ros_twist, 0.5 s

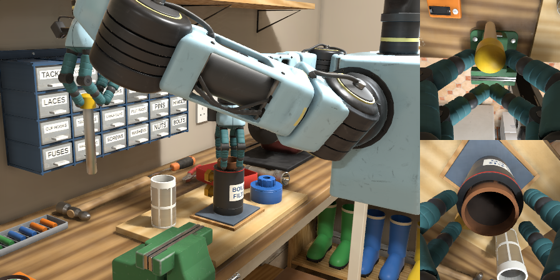R 431 -67 164, 0 0 -100, -67 74 0, 60, tips 18 -38 131, 19 39 131, -19 38 131, -19 -39 131. L 467 304 350, 0 -1 -100, 5 -100 1, 22, tips 19 19 131, 19 -19 131, -19 -6 127, -19 6 127. Base. Camera -144 830 474, 56 -79 -24, -82 -58 1

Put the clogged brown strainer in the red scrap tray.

right_twist: {linear: {x: -0.001, y: -0.001, z: -0.002}, angular: {x: 0.00, y: 0.00, z: 0.00}}
right_gripper: {position: 0.058}
right_thumb: {thumb_x: 0.000, thumb_y: -0.004, thumb_z: 0.000}
right_index: {index_x: 0.000, index_y: 0.002, index_z: 0.000}
right_middle: {middle_x: 0.000, middle_y: 0.002, middle_z: 0.000}
right_ring: {ring_x: 0.000, ring_y: -0.002, ring_z: 0.000}
left_twist: {linear: {x: 0.000, y: 0.000, z: 0.000}, angular: {x: 0.00, y: 0.00, z: 0.00}}
left_gripper: {position: 0.007}
left_thumb: {thumb_x: 0.000, thumb_y: 0.000, thumb_z: 0.000}
left_index: {index_x: 0.000, index_y: 0.000, index_z: 0.000}
left_middle: {middle_x: 0.000, middle_y: 0.000, middle_z: 0.000}
left_ring: {ring_x: 0.000, ring_y: 0.000, ring_z: 0.000}
cmd_vel: {linear: {x: 0.000, y: 0.000}, angular: {z: 0.000}}
